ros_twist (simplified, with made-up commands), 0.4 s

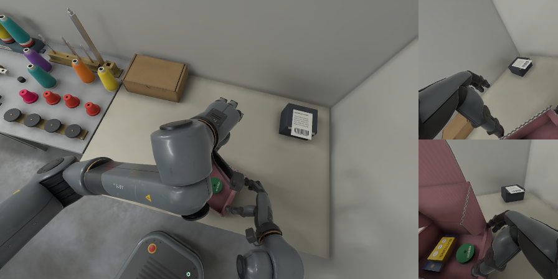R 530 -94 84, 2 68 -74, 99 -10 -7, 87, tips 19 -6 123, 28 98 125, 6 97 125, -17 98 121. L 602 28 280, 15 0 -99, -99 0 -15, 88, tips 16 5 124, 28 -100 125, 6 -100 125, -17 -100 121. Base. Camera 410 -22 695, 35 16 -92, 51 -86 5

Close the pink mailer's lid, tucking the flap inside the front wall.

right_twist: {linear: {x: 0.000, y: 0.000, z: 0.000}, angular: {x: 0.00, y: 0.00, z: 0.00}}
right_gripper: {position: 0.072}
right_thumb: {thumb_x: -0.004, thumb_y: 0.003, thumb_z: 0.000}
right_index: {index_x: 0.000, index_y: 0.000, index_z: 0.000}
right_middle: {middle_x: 0.000, middle_y: 0.000, middle_z: 0.000}
right_ring: {ring_x: 0.000, ring_y: 0.000, ring_z: 0.000}
left_twist: {linear: {x: -0.156, y: 0.006, z: -0.085}, angular: {x: 0.02, y: -0.22, z: 0.00}}
left_gripper: {position: 0.092}
left_thumb: {thumb_x: 0.002, thumb_y: 0.005, thumb_z: -0.001}
left_index: {index_x: 0.000, index_y: 0.000, index_z: 0.000}
left_middle: {middle_x: 0.000, middle_y: 0.000, middle_z: 0.000}
left_ring: {ring_x: 0.000, ring_y: 0.000, ring_z: 0.000}
cmd_vel: {linear: {x: 0.000, y: 0.000}, angular: {z: 0.000}}
